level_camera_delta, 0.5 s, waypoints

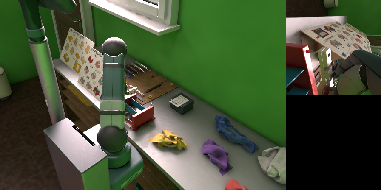R -87 877 1217, 51 71 49, -70 2 71, 6, tips 16 32 124, 15 61 125, 7 45 65. Base. Camera 1890, 1 59 80, 100 -2 0

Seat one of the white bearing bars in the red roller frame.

R500526501500500500494t500504499i501496499m500500502 B500500500
